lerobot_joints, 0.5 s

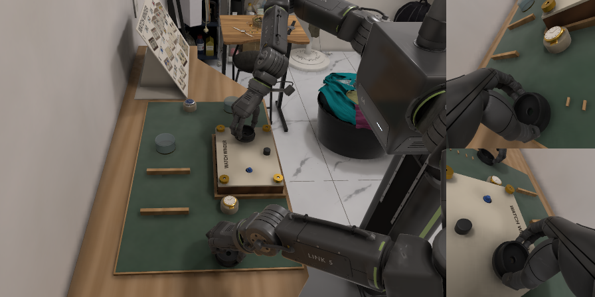R joints 104 52 -119 133 51 -47 58, 423 -98 908, 0 0 -100, 77 64 0, 48, tips 12 9 105, 20 69 106, 5 70 105, -9 35 49, -18 35 44. L joints 99 67 -123 109 84 -29 2, 497 259 852, 0 0 -100, -76 65 0, 48, tips 13 -7 105, 20 -68 105, 5 -67 105, -8 -35 48, -18 -35 43. Torso joints 683. Base. Camera 552 685 1539, -6 -74 -67, -100 6 3
{"right_j1.pos": 104.5, "right_j2.pos": 51.7, "right_j3.pos": -119.0, "right_j4.pos": 133.2, "right_j5.pos": 51.2, "right_j6.pos": -46.5, "right_j7.pos": 58.5, "right_grip.pos": 59, "right_thumb_x.pos": 12.4, "right_thumb_y.pos": 9.1, "right_thumb_z.pos": 104.5, "right_index_x.pos": 20.0, "right_index_y.pos": 69.0, "right_index_z.pos": 105.5, "right_middle_x.pos": 5.0, "right_middle_y.pos": 69.6, "right_middle_z.pos": 105.1, "right_ring_x.pos": -8.7, "right_ring_y.pos": 34.9, "right_ring_z.pos": 48.8, "right_little_x.pos": -17.8, "right_little_y.pos": 34.7, "right_little_z.pos": 44.2, "left_j1.pos": 99.3, "left_j2.pos": 67.5, "left_j3.pos": -122.6, "left_j4.pos": 109.0, "left_j5.pos": 83.9, "left_j6.pos": -29.2, "left_j7.pos": 2.3, "left_grip.pos": 59, "left_thumb_x.pos": 12.5, "left_thumb_y.pos": -7.2, "left_thumb_z.pos": 104.6, "left_index_x.pos": 19.8, "left_index_y.pos": -67.8, "left_index_z.pos": 105.0, "left_middle_x.pos": 5.4, "left_middle_y.pos": -67.2, "left_middle_z.pos": 105.3, "left_ring_x.pos": -8.1, "left_ring_y.pos": -35.4, "left_ring_z.pos": 48.0, "left_little_x.pos": -18.2, "left_little_y.pos": -35.0, "left_little_z.pos": 43.5, "t1.pos": 682.8, "forward.pos": 0.0, "left.pos": 0.0, "turn_left.pos": 0.0}

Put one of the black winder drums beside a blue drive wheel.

{"right_j1.pos": 102.7, "right_j2.pos": 51.6, "right_j3.pos": -119.2, "right_j4.pos": 132.8, "right_j5.pos": 48.9, "right_j6.pos": -46.2, "right_j7.pos": 59.3, "right_grip.pos": 41, "right_thumb_x.pos": 13.3, "right_thumb_y.pos": 16.8, "right_thumb_z.pos": 103.5, "right_index_x.pos": 19.1, "right_index_y.pos": 64.3, "right_index_z.pos": 105.2, "right_middle_x.pos": 5.0, "right_middle_y.pos": 65.9, "right_middle_z.pos": 104.5, "right_ring_x.pos": -8.9, "right_ring_y.pos": 35.2, "right_ring_z.pos": 48.5, "right_little_x.pos": -16.9, "right_little_y.pos": 33.9, "right_little_z.pos": 44.7, "left_j1.pos": 99.3, "left_j2.pos": 67.5, "left_j3.pos": -122.6, "left_j4.pos": 109.0, "left_j5.pos": 83.9, "left_j6.pos": -29.2, "left_j7.pos": 2.3, "left_grip.pos": 41, "left_thumb_x.pos": 12.8, "left_thumb_y.pos": -15.2, "left_thumb_z.pos": 104.5, "left_index_x.pos": 19.1, "left_index_y.pos": -64.3, "left_index_z.pos": 105.6, "left_middle_x.pos": 5.4, "left_middle_y.pos": -63.6, "left_middle_z.pos": 104.4, "left_ring_x.pos": -8.1, "left_ring_y.pos": -35.5, "left_ring_z.pos": 47.8, "left_little_x.pos": -17.9, "left_little_y.pos": -35.0, "left_little_z.pos": 43.4, "t1.pos": 682.8, "forward.pos": -0.1, "left.pos": 0.1, "turn_left.pos": 0.0}
